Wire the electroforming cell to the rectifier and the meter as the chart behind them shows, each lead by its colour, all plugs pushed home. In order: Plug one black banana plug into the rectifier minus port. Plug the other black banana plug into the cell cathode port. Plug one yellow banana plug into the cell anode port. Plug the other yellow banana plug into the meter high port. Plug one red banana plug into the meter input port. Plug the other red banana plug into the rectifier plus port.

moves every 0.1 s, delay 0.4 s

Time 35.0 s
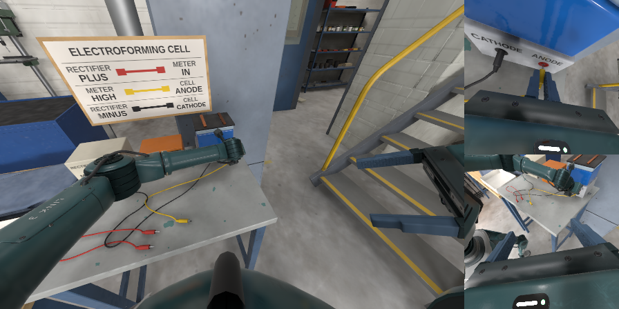C539 R555554291422552536538493592110e619588235 L494613384490570571594483530010e436564306

L496499509
L495499511
L495499511
hold
L496499508
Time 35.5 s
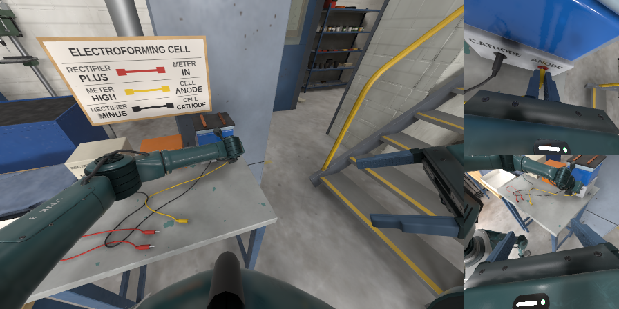C539 R555554291422552536538493592110e619588235 L493613385491571570594483530010e436564307

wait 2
L497500504
L499500501
L500501500
L500501499
hold
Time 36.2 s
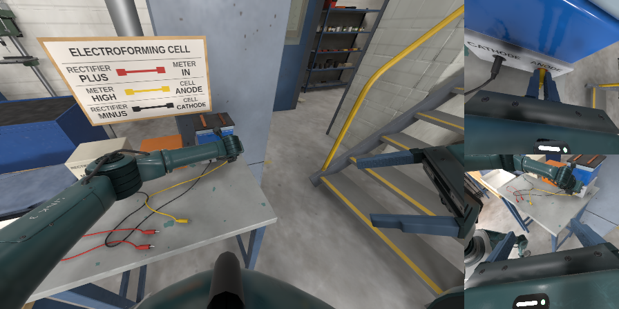C539 R555554291422552536538493592110e619588235 L493613387491571570594483530010e437564307

L500501498
hold
hold
L500500500500500500500
hold
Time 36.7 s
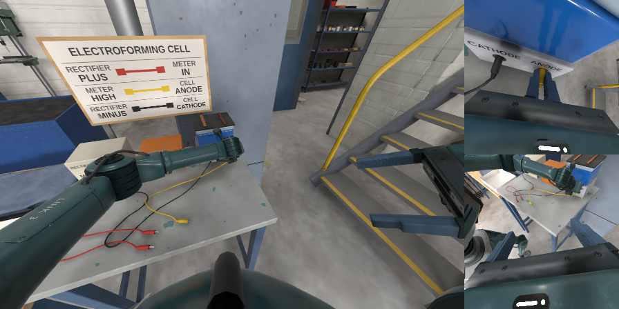C539 R555555291422552536538493592110e619588234 L493613386490569571594483529010e436564306

hold
hold
L500500500500500500518
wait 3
L500497496
L501490489499500500500
L501484481499502501500
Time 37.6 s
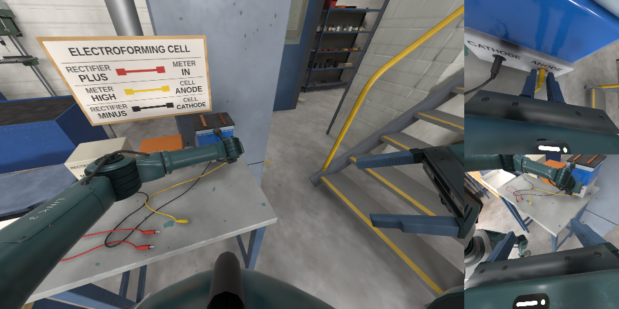C539 R555555291422552536538493592110e619588234 L493613386491569571594483529025e436564306

L498482475499508502500
L494484474499513502500
L490490478498516503500
L489495481498517503500
L488497482498518504500
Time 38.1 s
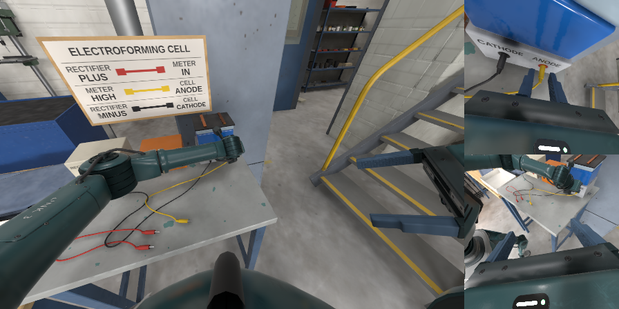C539 R555555291422552536538493592110e619588234 L493610381491570571594483528028e433563306

L488497481498518504500
L488497481498518503500
L488497481498518503500
L487497481498517504500e472489487
L488497481498517504500e474487487
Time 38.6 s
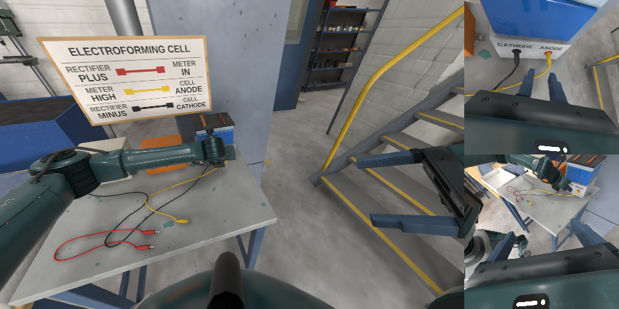C539 R555555291422552536538493592110e619588234 L487604368509572568599490497028e412558302

L488497482498518503500e474488485
L487498481498518503500e477488485
L487498481498517503500e479489485
L487498480498518504500
L487498480498518503500
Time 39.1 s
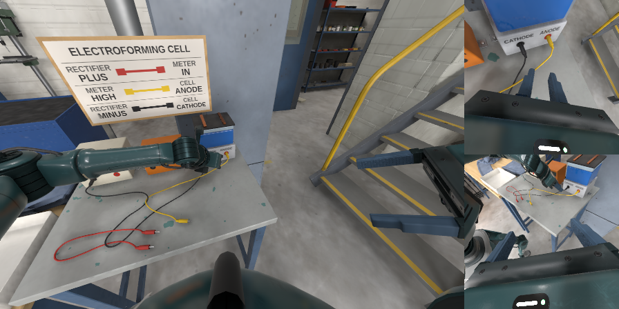C539 R555554291422552536538493592110e619588234 L481603358524575561595496468028e399554296

L486500479499518502500
L485503478500518501500
L485504477500518499500
L485504476500518498500
L485505476501519498500
